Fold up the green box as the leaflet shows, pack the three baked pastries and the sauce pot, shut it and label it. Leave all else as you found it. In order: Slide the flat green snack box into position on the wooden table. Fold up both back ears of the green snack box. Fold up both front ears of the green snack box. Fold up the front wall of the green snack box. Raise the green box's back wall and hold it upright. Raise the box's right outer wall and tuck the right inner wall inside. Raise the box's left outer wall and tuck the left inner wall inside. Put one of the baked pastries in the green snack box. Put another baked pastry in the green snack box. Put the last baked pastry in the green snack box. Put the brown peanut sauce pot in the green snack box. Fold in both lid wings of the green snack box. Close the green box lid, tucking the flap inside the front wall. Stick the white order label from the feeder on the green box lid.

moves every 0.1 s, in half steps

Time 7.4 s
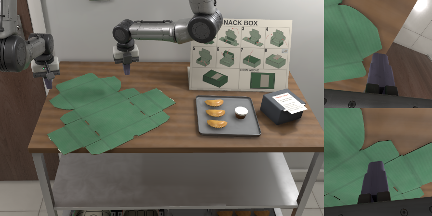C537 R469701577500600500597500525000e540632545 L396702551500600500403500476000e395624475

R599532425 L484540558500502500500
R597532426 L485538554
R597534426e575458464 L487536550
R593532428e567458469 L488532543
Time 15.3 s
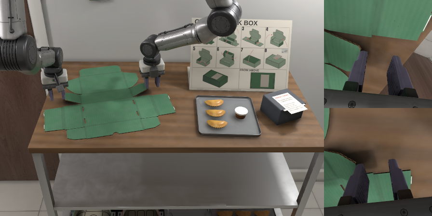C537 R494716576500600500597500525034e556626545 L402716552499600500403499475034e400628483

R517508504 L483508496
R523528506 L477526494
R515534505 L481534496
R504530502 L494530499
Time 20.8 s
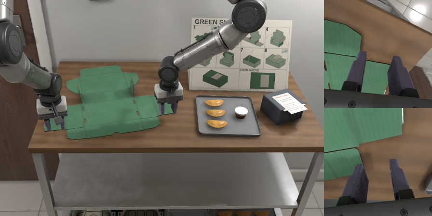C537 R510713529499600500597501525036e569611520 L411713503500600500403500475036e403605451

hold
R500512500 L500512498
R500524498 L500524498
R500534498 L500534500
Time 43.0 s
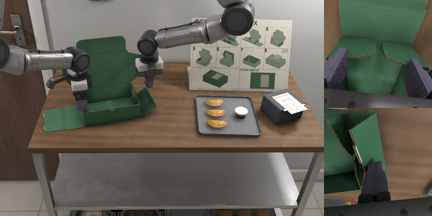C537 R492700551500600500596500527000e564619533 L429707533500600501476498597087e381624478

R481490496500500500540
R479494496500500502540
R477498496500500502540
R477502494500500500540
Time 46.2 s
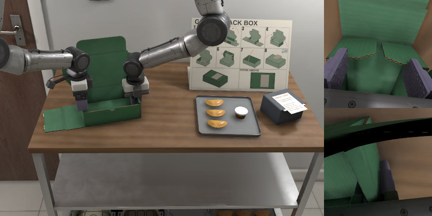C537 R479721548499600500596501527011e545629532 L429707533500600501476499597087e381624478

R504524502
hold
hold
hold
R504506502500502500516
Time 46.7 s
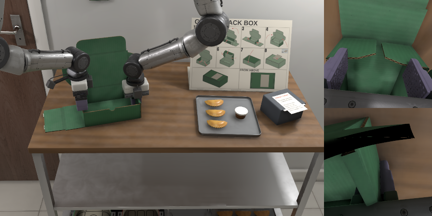C537 R479722548500600500596500527011e544629532 L429707533500600501476499597087e381624478

R504498502
R504496502
R502498502
hold
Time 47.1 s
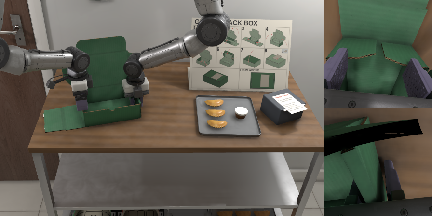C537 R480721548500600500596500527026e545629532 L429707533500600501476499597087e381624478

hold
hold
hold
R500494502500500500483
R500488502
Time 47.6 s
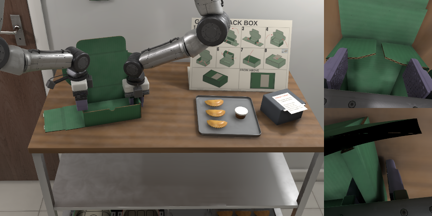C537 R479721548500600500596500527027e545629532 L429707533500600501476499597087e381624478

hold
R502498502
R502504502
hold
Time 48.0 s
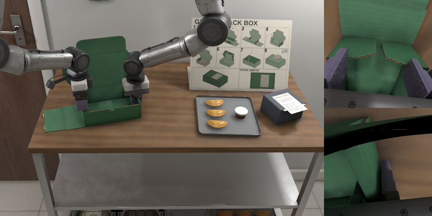C537 R479720548500600500596500527010e546628532 L429707533500600501476498597087e382624478

R502504502
R502502502500500500497
hold
R502502502
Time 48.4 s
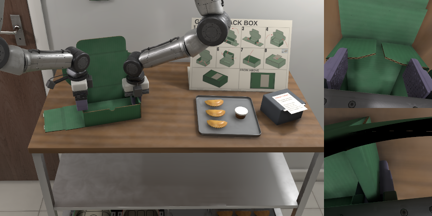C537 R479720548500600500596500527009e546628532 L429707533500600501476498597087e382624478

R502508502
R502516502
R502524502
R502526500500502500503
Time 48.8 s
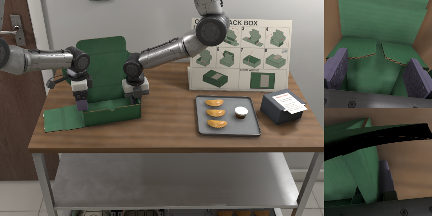C537 R479722548500600500596500528010e545629532 L429707533500600501476498597087e381624478

R502524502500502500497
hold
hold
R502518502500502500508
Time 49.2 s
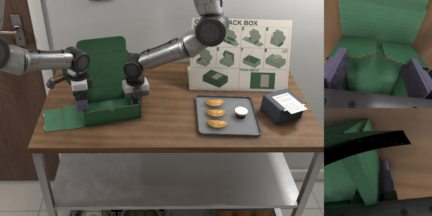C537 R479722548500600500596500528010e544629532 L429707533499600501476499597086e381624478

hold
hold
R502510502 L494504501498500498460
R502504500 L490488499498498498460
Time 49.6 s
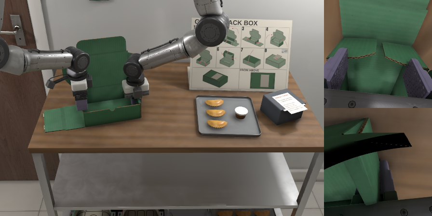C537 R479722548500600500596500527010e544629532 L429707533500600501476499597088e381624478

L486476497500490500460
L483472494500480500460
L471484493500462500460
R502506500 L459500492500446500460
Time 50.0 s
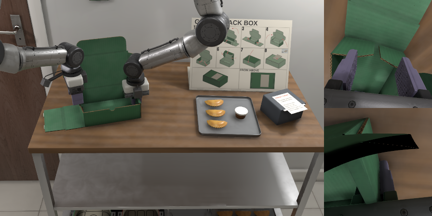C537 R479722548500600500596500527010e545629532 L425702532500600501461499592061e380621473

L448510487500432500460
L442514486500424500460
L438514486500420500460
L438516486500420500466
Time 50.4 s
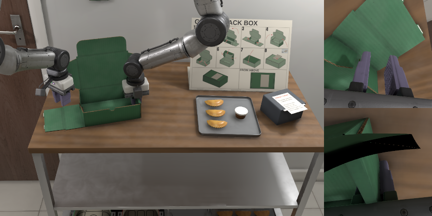C537 R479722548500600500596500527010e545629532 L411705529500600500415500552021e384616466

L434520485500422500500
L432524481500424500500
L434524483500430500500
L440522484500440500500
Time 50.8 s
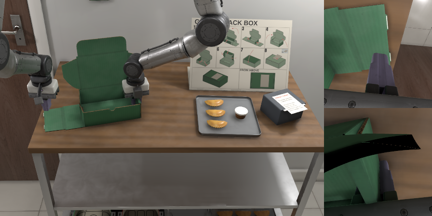C537 R479722548500600500596500527010e545629532 L397710526500600500400500501000e390614461

L452518487500452500500
L463514490500462502500
L475510493500474502500
L483506496500484500500
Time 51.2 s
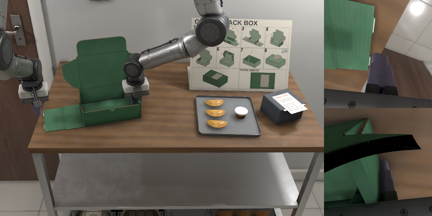C537 R479722548500600500596500527010e545629532 L390712523500600500403500476000e393614461

hold
hold
hold
hold
L500512500
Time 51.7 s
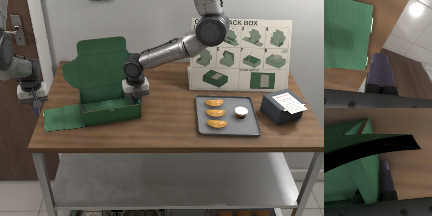C537 R479722548500600500596500527010e545629532 L389713523500600500403500474000e393614461

L502526498500498500500
L504536498
L504540498
L504536498
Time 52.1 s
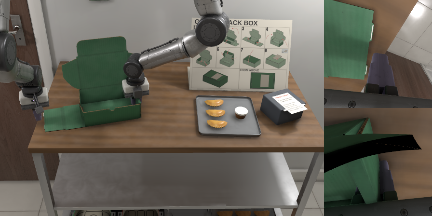C537 R479722548500600500596500527010e545629532 L390720523500600500404500473000e394617464

L502528498
L500518498500498500500
L502512500
L510506503
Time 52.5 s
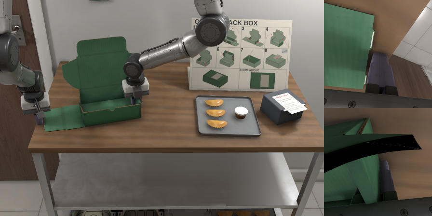C537 R479722548500600500596500527010e545629532 L390724523500600500404500472000e395618466

L521502504
L523498506
L514490503
L508476501
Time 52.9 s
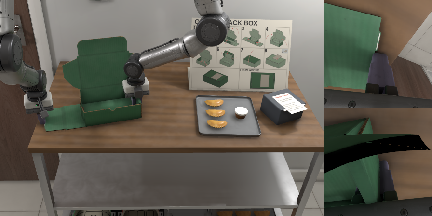C537 R480722548500600500596500527010e545629532 L393723523500600500404500472000e396618466

L512466503
L519462504
L525464505
L531466509
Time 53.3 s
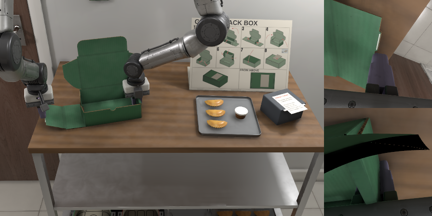C537 R480722548500600500596500527010e545629532 L395716524499600500404499473000e398615462

L529474507
L498492498
L465512490
L457536488
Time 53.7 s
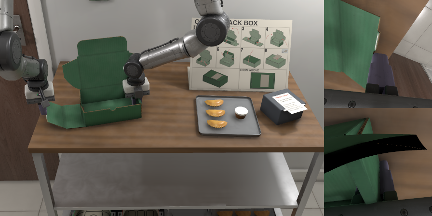C537 R480722548500600500596500527010e545629532 L395713524500600500404500472000e397614461

L469552491500500500500
L490550497
L500534500
L510518503
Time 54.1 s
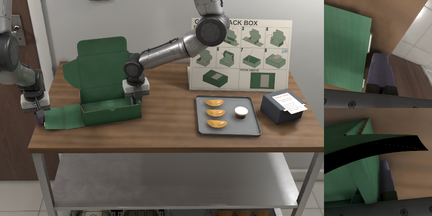C537 R480722548500600500596500527010e545629532 L391723523500600500404500472000e395618466

L515504505
L514494503
L510488503
L512474503
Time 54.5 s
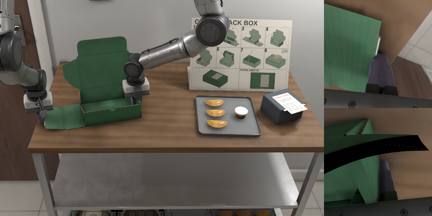C537 R480722548500600500596500527010e545629532 L393722523500600500404500473000e397618466

L517464504
L525456505
L531452509
L541450512
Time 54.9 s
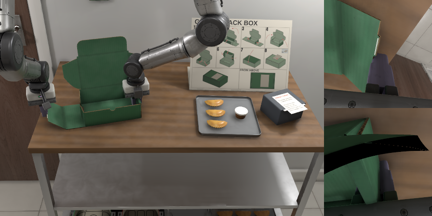C537 R480722548500600500596500527010e545629532 L397714524500600500404500473000e400615462

L548454513
L554464517
L554472517
L548476515
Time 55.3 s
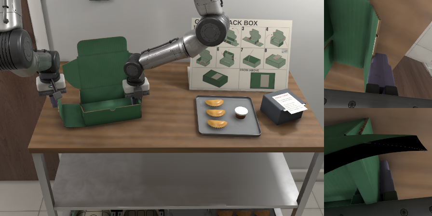C537 R480722548500600500596500527010e545629532 L407706527500600500404500473000e407613460

L539478512
L531480509
L527484507
L517492504
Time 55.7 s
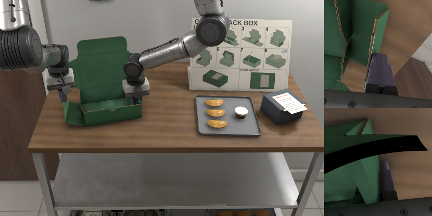C537 R480722548500600500596500527010e545629532 L414701530500600500404500472000e413612460

hold
L500500500
hold
L500498500500500500540
L508492501500500500540
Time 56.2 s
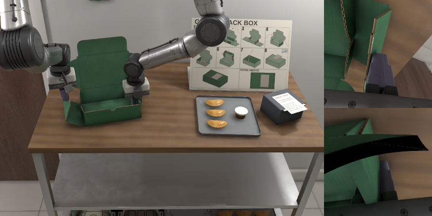C537 R480722548500600500596500527010e545629532 L415701530500600500404500473000e413612460

L515486505500500500540
L519488506500500500540
L519492506500500500540
L521494506500500500540
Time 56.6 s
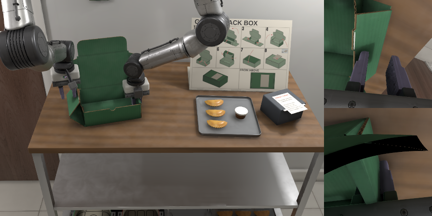C537 R480722548500600500596500527010e545629532 L419698531500600500404500473035e416611460

L521498506500500500540
L523502506500500500533
L525508507
L527514507
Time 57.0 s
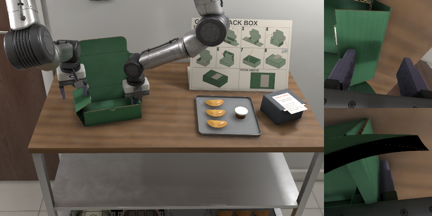C537 R480722548500600500596500527010e545629532 L425699532500600500404500473071e420612461

L527518509
L527524507
L525528507
L517528504
